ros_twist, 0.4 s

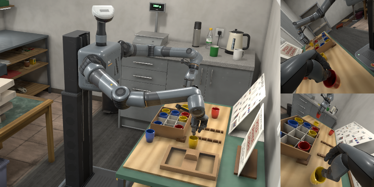R 681 -241 102, -5 5 -100, 27 96 3, 24, tips 16 26 123, 25 67 124, 6 67 124, -13 40 67. L 535 281 121, -6 -3 -100, -1 100 -3, 0, tips 17 -42 123, 24 -54 124, 6 -54 124, -13 -41 59. Base. Camera 824 -1721 878, -27 89 -37, 95 31 5

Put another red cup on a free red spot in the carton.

right_twist: {linear: {x: 0.000, y: -0.001, z: 0.000}, angular: {x: 0.00, y: 0.00, z: 0.00}}
right_gripper: {position: 0.024}
right_thumb: {thumb_x: 0.000, thumb_y: 0.000, thumb_z: 0.000}
right_index: {index_x: 0.000, index_y: 0.000, index_z: 0.000}
right_middle: {middle_x: 0.000, middle_y: 0.000, middle_z: 0.000}
right_ring: {ring_x: 0.000, ring_y: 0.000, ring_z: 0.000}
left_twist: {linear: {x: -0.002, y: -0.210, z: 0.075}, angular: {x: -0.01, y: 0.01, z: 0.15}}
left_gripper: {position: 0.000}
left_thumb: {thumb_x: 0.000, thumb_y: 0.000, thumb_z: 0.000}
left_index: {index_x: 0.000, index_y: 0.000, index_z: 0.000}
left_middle: {middle_x: 0.000, middle_y: 0.000, middle_z: 0.000}
left_ring: {ring_x: 0.000, ring_y: -0.002, ring_z: -0.004}
cmd_vel: {linear: {x: 0.000, y: 0.000}, angular: {z: 0.000}}
